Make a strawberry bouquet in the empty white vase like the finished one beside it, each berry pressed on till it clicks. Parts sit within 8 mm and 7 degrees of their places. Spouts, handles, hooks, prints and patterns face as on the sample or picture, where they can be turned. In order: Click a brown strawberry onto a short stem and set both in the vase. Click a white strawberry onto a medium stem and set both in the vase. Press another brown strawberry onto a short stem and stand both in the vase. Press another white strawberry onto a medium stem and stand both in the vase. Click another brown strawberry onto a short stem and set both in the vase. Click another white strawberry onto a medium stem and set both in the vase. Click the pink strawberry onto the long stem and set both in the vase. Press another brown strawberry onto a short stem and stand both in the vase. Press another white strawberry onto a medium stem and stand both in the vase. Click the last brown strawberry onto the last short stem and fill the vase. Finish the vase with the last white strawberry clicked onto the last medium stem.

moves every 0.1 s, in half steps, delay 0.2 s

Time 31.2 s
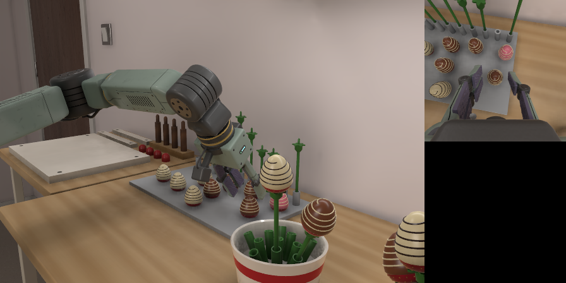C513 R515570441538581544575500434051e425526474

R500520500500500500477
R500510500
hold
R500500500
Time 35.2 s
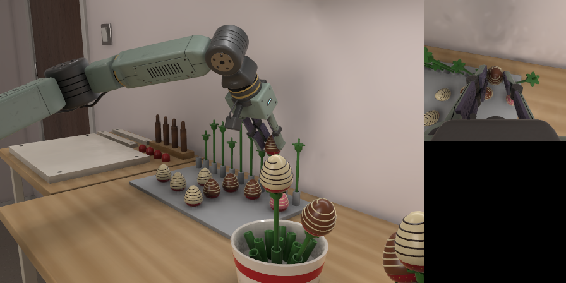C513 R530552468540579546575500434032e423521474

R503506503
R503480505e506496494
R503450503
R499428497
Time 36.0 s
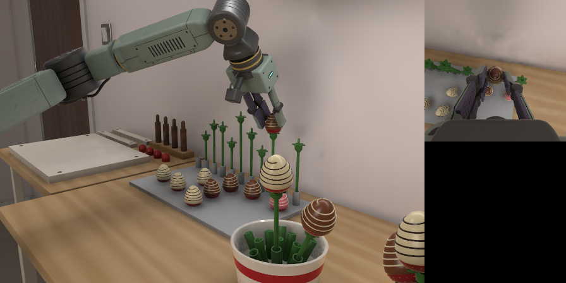C513 R530538467539581544575500434032e425516470

R485470421502508507500
R486476411502510507500
R487480407499510508500
R491482402499512510500e532486462
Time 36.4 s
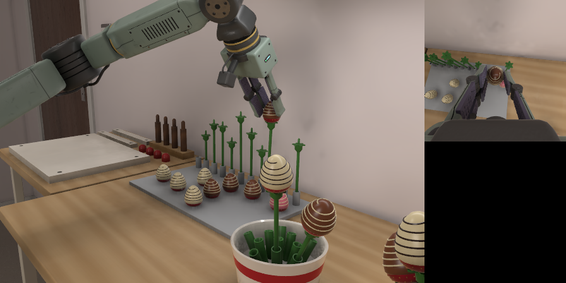C513 R527530453538582543571504430032e426510466

R500486401499512510500e540492457
R506490401499512510500
R511492400499512510500
R514496401499512510500
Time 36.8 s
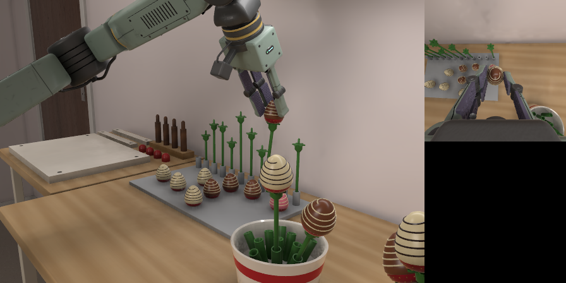C513 R526527432536584539564508423032e433506458

R521500406497512508500
R526500405497512508500
R530502411499512510500
R534504412499510510500
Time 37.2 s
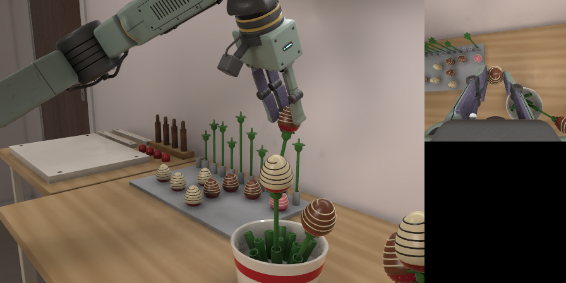C513 R529526411533587535556512418032e442504445

R536508417501510509500
R535510423501508509500
R533510427501508509500
R533512435502506507500
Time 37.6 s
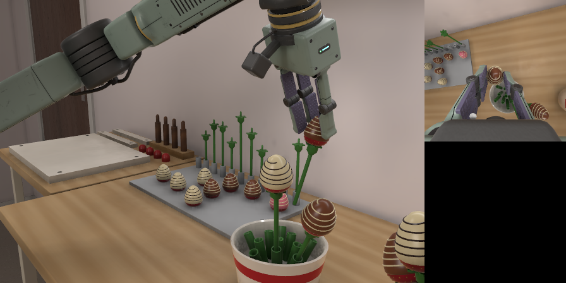C513 R537528390527590533548517414032e453505420

R528512448502504507500
R522512461502504507500
R513506479
hold
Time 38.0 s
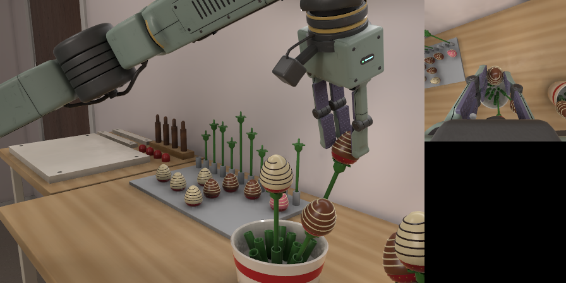C513 R543530379523592533544520413032e456507404

hold
hold
R497506501497498501500
R497514503497498503500
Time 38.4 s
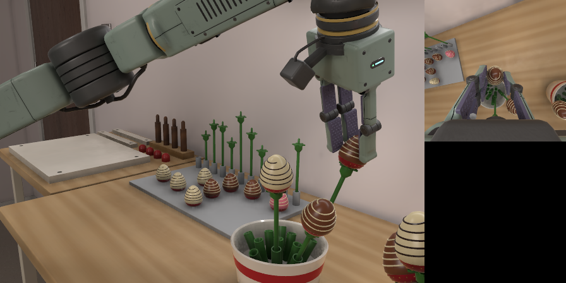C513 R544530378523592533543521412032e456507398

R496520507496498505500
R496522505496498507500
R496526505496498507500
R496530507495498509500
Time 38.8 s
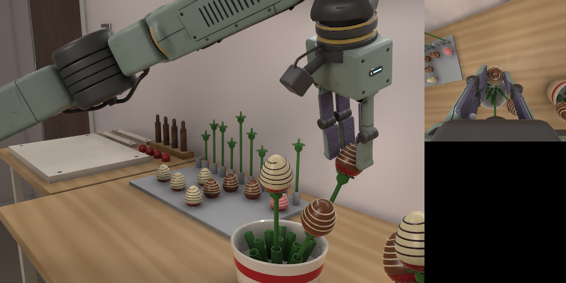C513 R543534378520593531544520412032e457508400

R496534507493498508500
R496532507493496508500
R496524505496498507500
R497516503496500505500
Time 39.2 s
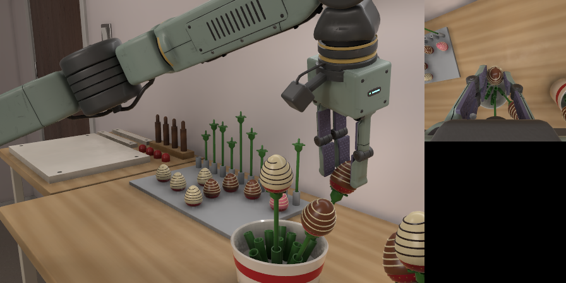C513 R542540380514595527544519412032e458511402

R497508501
hold
hold
R500500500500500500518
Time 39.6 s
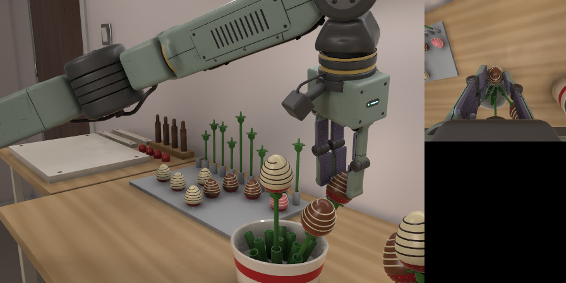C513 R542543380511596525544518412032e459513404

hold
hold
hold
hold
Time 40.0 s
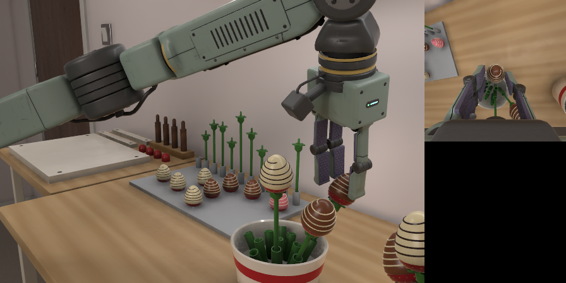C513 R542543380511596525544518412043e459513404

hold
R498498499
R486494491501498498500
R474488485
R462486487499498496500
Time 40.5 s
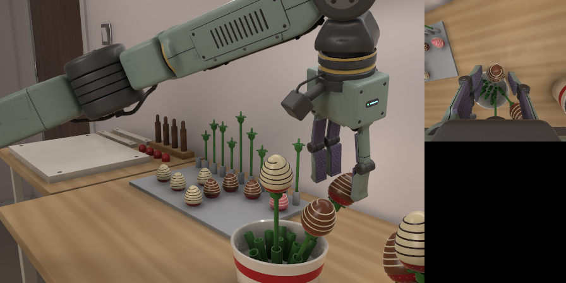C513 R541543380511596525544518412050e459513404

R453488495498496493500e493496563
R447494512501494492500
R444500529501492492500
R442504548501492492500
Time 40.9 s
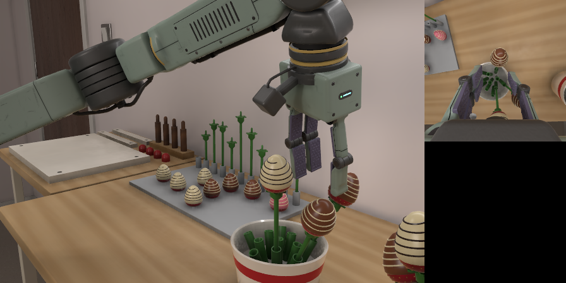C513 R533540378515595526547516413050e457512414

R441508562503492492500
R441514575503490492500
R443516582503490492500e445486593
R442518590503488491500e433482593
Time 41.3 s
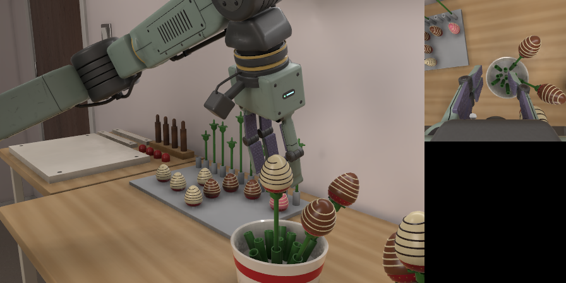C513 R520541389521594529553514416050e452511434

R441520594505488491500
R445520595505488491500
R446522598505488491500
R450520597505488491500
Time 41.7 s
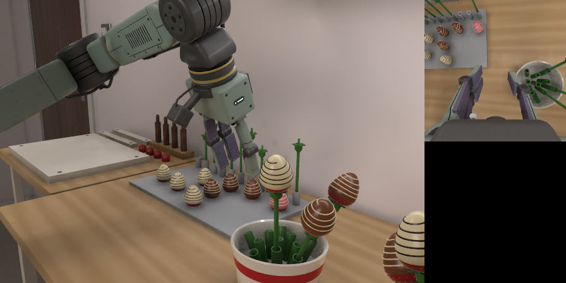C513 R507545409526591533561512422050e438509454

R449522601505486491500e424518569
R450522599505486491500e421522564
R452522598505486491500e418520557
R452522598508486490500e413520551
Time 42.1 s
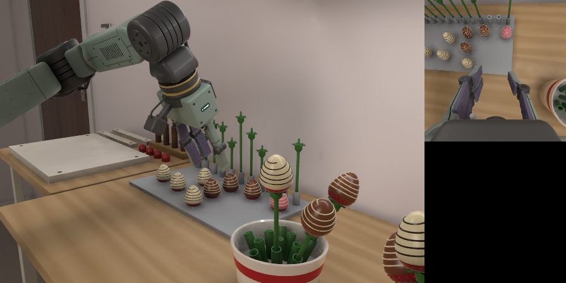C513 R496550430530587539569509428050e421512471

R451522600508488490500e411524546
R455522597505488491500
R453522600505488491500
R454522598507488492500
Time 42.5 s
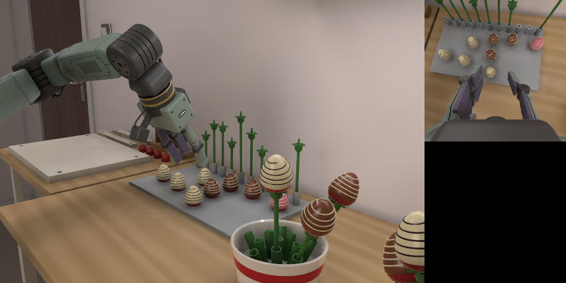C513 R486555451532583546576506435050e403517483

R454522598507488492500
R456520593505490491500e412536517
R457520589505490491500
R460520586504492493500
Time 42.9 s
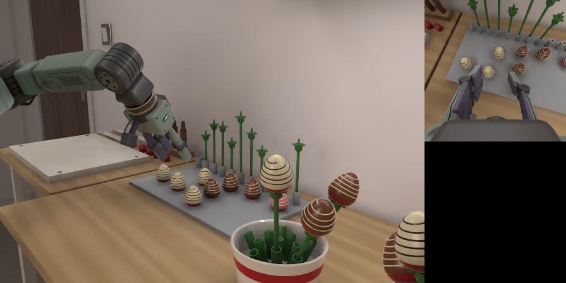C513 R476560473534579552581503442050e382522489

R466516575504492495500
R471514560504494495500
R478510545503496497500
R488504523501498498500
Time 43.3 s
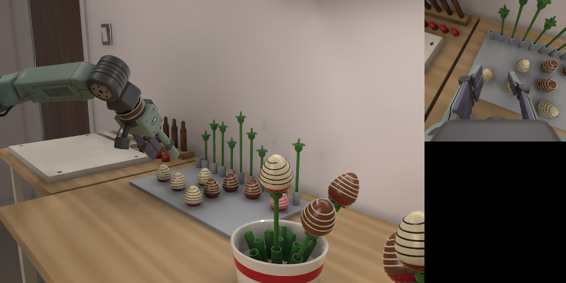C513 R468563490534575556585501447050e365529490

hold
R500500500
hold
R500504500
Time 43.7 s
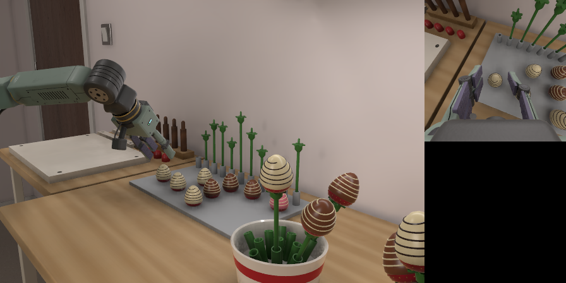C513 R465564495535574557586500448050e360531490

R502522501e503518503
R502542501
R500550500
R500546500
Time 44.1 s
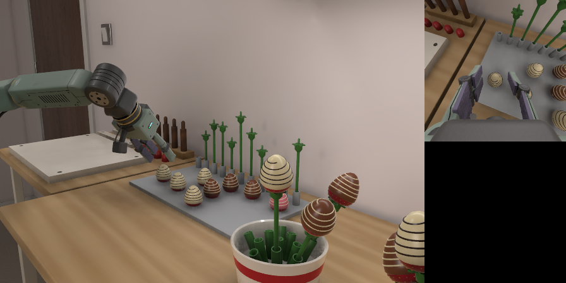C513 R466568495535574557586500448050e360532490

R500532500
R500520500500500500478
R500510500
hold
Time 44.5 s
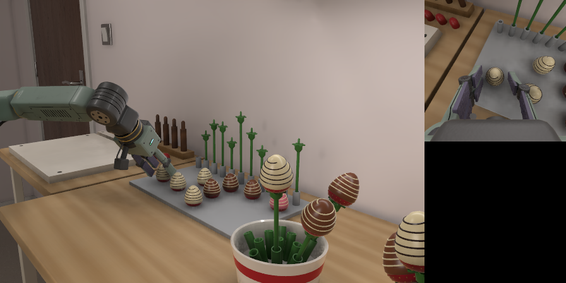C513 R466576495535574557586500448050e360536490

hold
hold
hold
hold
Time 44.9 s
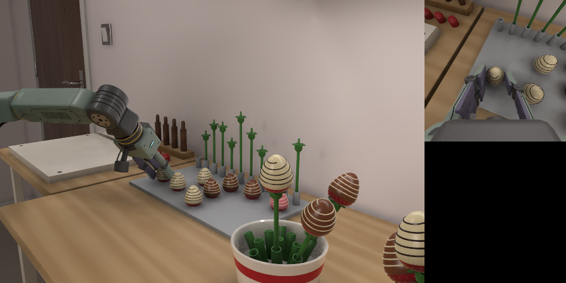C513 R466577495535574557586500448035e360537490

hold
R500500500500500500493
hold
hold
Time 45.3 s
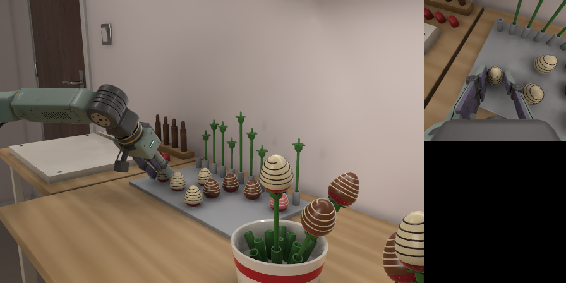C513 R466577495535574557586500448032e360537490

R502478501500502500500
R506456502500506500500
R515438507500512500500
R525426515500516500500e501480498
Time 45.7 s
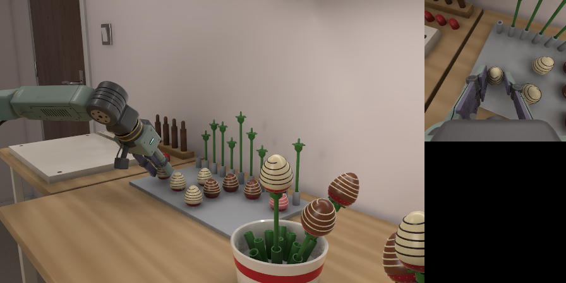C513 R466574495535574557585500447032e360536490

R534416518500522500500
R542414520501524498500
R547416524503524499500
R552418528503526499500
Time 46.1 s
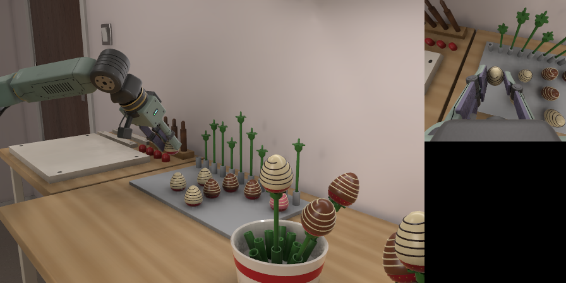C513 R472557498542575551577500436032e360531490

R556426529501528498500
R556440529501526498500
R556454529501524498500
R554468527500522500500e546504503
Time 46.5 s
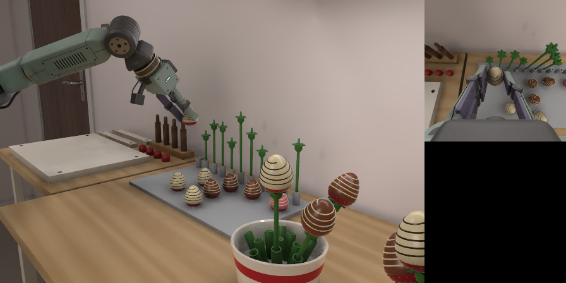C513 R483541504552574542563500422032e366525489

R549484525500518500500
R540496520503514499500
R521502511
hold
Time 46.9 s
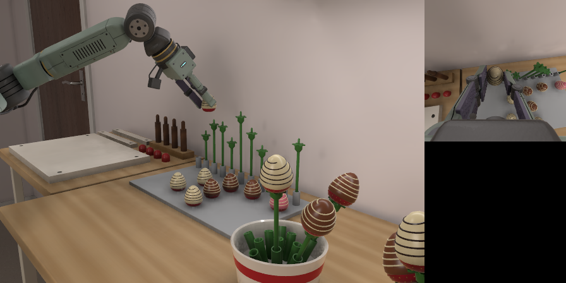C513 R495535510557575533550500414032e376525490

hold
hold
R500514500497500501500
R500526500
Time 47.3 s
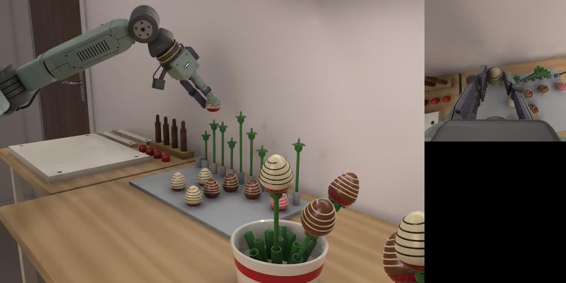C513 R496535511559574533549500413032e377526490

R501528498
R500526500
R500524500
R500522500
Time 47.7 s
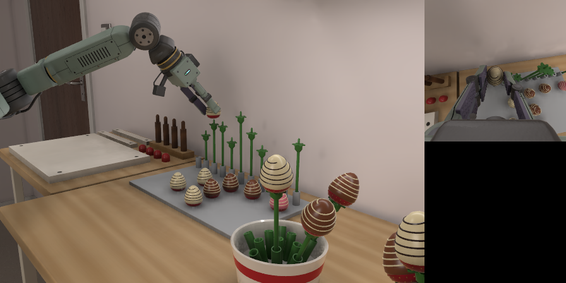C513 R497540510558575532549500413032e377528490

R500522500
R500522500
R500528500
R501532503
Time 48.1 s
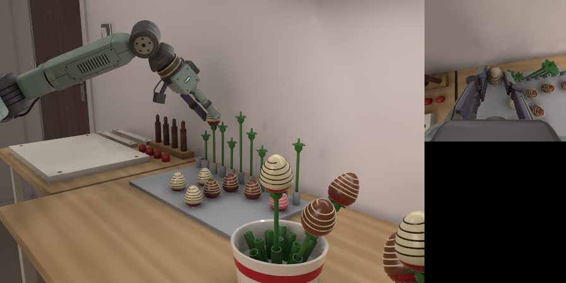C513 R496543510559574533549500413032e376530491

R501532503
hold
hold
R505506504
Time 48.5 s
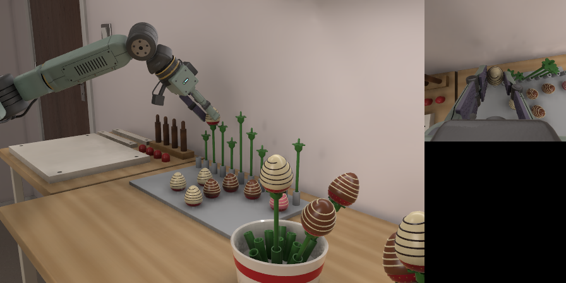C513 R496544510560572534549500413032e375531491

R505480504
R506450502
R498428499
R493430489501502498500
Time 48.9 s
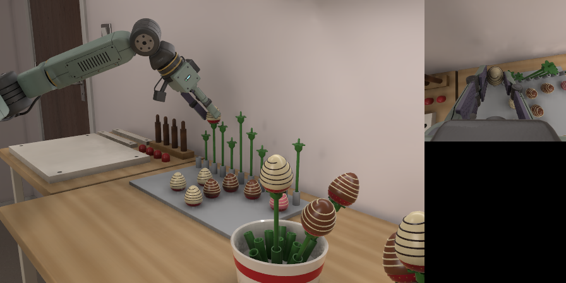C513 R497541511558575532549500413032e376529490

R489446477501502498500e497478495
R483456456503502499500e493482496
R479462438503504499500
R480468421502506501500
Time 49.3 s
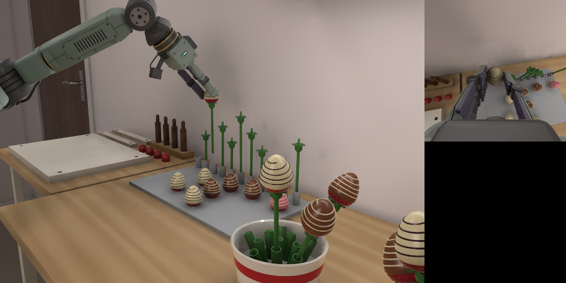C513 R495528507559574532548500412032e377522489

R481470413501506503500
R486474404501506504500
R490476399501508504500
R495478395501508504500
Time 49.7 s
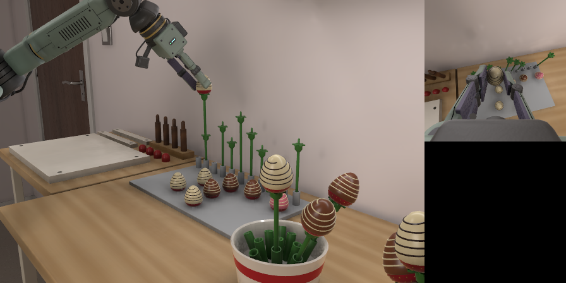C513 R490520490560574531545502410032e375517487

R498480394498510506500
R501480391498510506500e548482489
R506484396500510506500e562494491
R511486394501510504500e560482484
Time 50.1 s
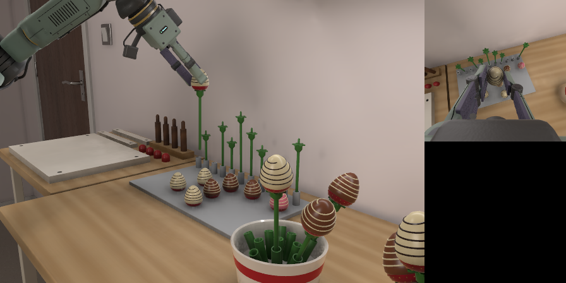C513 R489516467559576528539503408032e378509484

R513486394501510504500e555468476
R516490398501510504500e558470471
R522494398500510506500e579488472
R527498401500510506500e582492469
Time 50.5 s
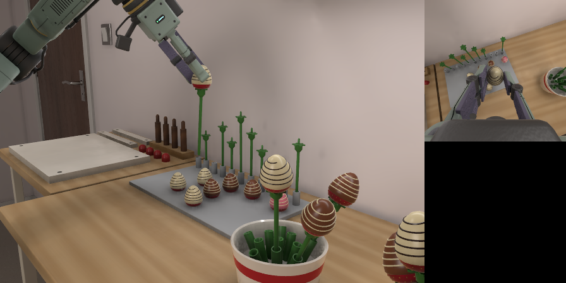C513 R491512444558578524532505405032e390505481

R530498405501510504500e570482462
R532500405501512503500e567480457
R538502407501512503500e582500456
R543508409501512504500e586506451
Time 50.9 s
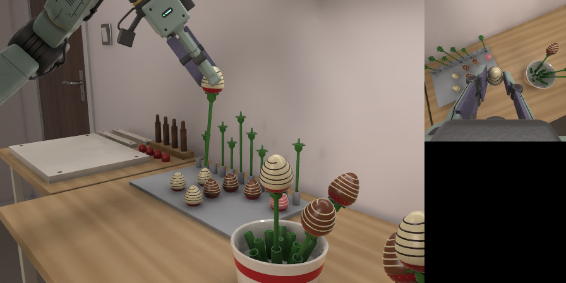C513 R497512423556580520524507403032e407501473

R549510411501512504500e574496445
R550508415501512504500e560488440
R551510418501512504500e569508441
R554514421501512503500e576524439
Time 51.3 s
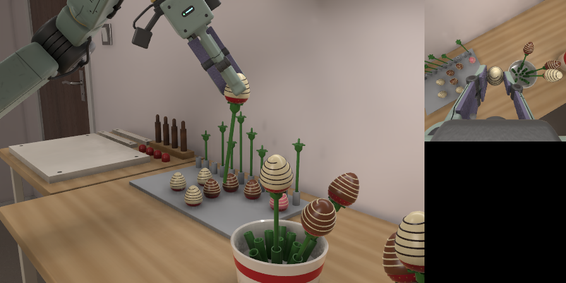C513 R508514401554582515514509401032e427499459

R557516424501512503500e565520438
R557516431501512503500
R553514438501510503500
R551514443501510503500
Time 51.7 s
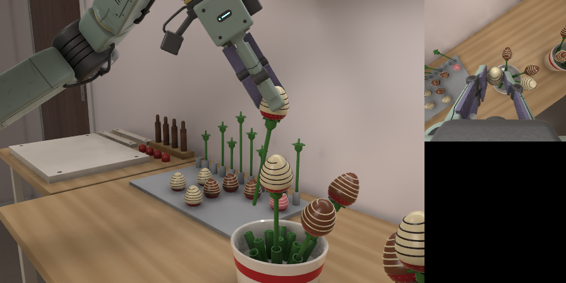C513 R519517386553584512506510401032e439503448

R546514450501510503500
R538510462500508500500
R530508472500506500500
R518504485
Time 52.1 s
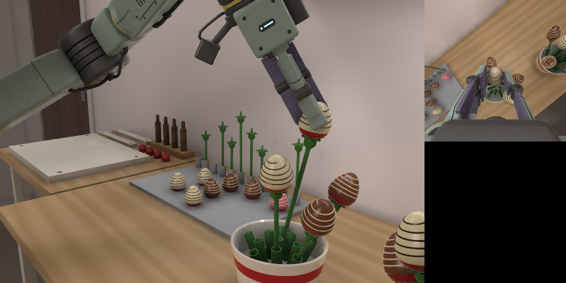C513 R529520374551586509499512401032e447503435

hold
hold
hold
R499506502
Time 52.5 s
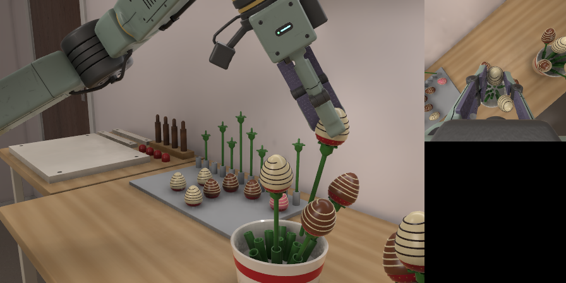C513 R533521371551585508497512401032e449504431

R497512503
R497518503
R495520503
R495526503
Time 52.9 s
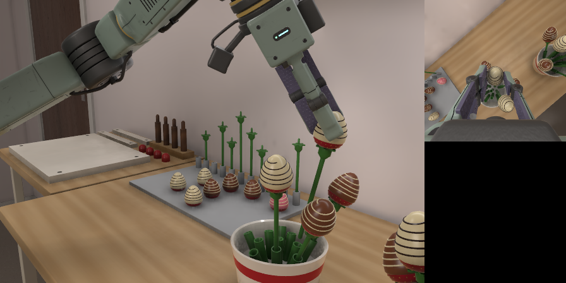C513 R532522371551585508497512401032e449504432

R494532504
R494532504
R492530504
R495524503
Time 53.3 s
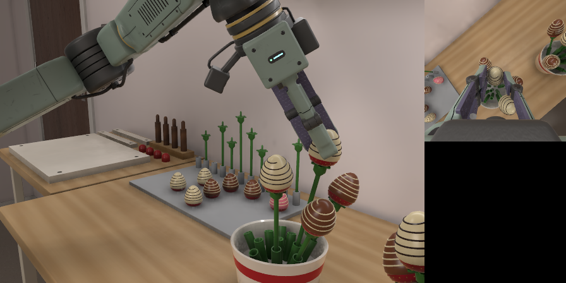C513 R531529372551585508497512401032e449507435

R497516503
hold
R500502500
hold
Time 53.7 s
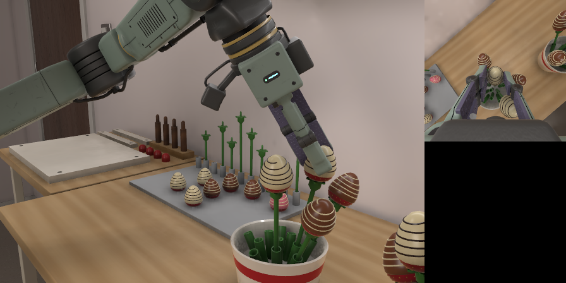C513 R530533373551585508497511401032e449509438

hold
R500500500500500500518
hold
hold
hold
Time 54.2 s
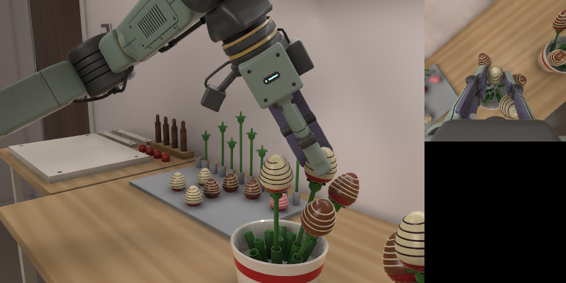C513 R530533373551586508497511401035e449509438

hold
hold
R498498499
R489488496500498500500e501498498
R476476496498496499500e497496501
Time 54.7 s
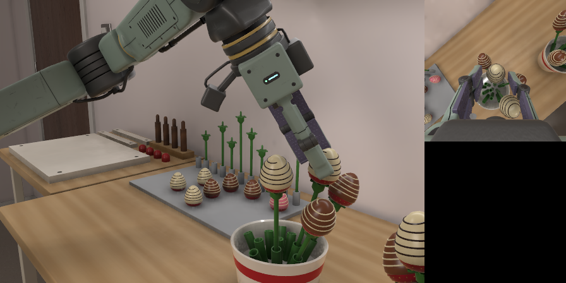C513 R530533373551586508497511401050e449509438

R471470505496494499500e488488511
R470472519496492499500
R470482538496490501500
R472494558496488501500
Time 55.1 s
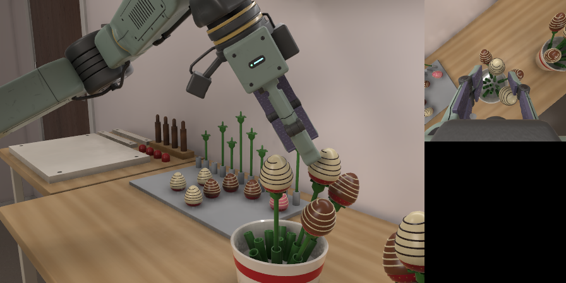C513 R525528373552585509501510400050e448508439

R472506575496488499500
R469518585496488501500
R468526595496486501500e456528574
R469532597497484501500e455532571
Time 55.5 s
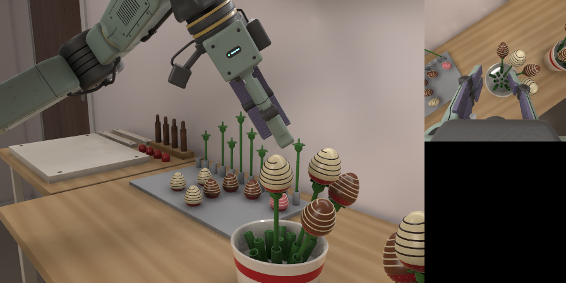C513 R519528387552585510509506401050e442507449

R471538598497484501500
R472542602497484501500
R473542599497486501500
R472544600497484501500
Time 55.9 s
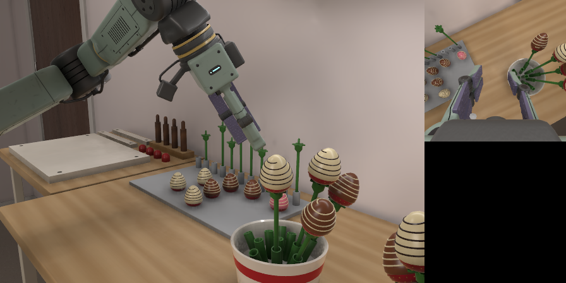C513 R511536411550585514522503402050e428515468

R471546598497484501500e441538550
R471546598497484501500e442546546
R474548597499484502500
R474548595499486502500
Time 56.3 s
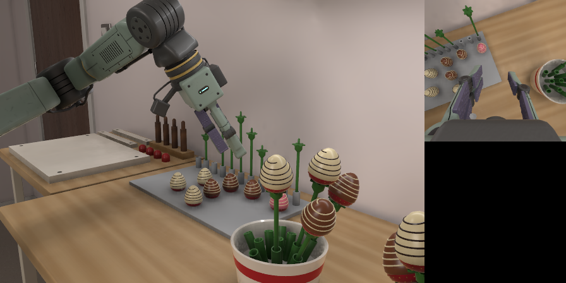C513 R506545430548586517532502405050e417522478

R474548595500486500500
R475546593498486499500
R477544587497488501500
R478540577499490502500
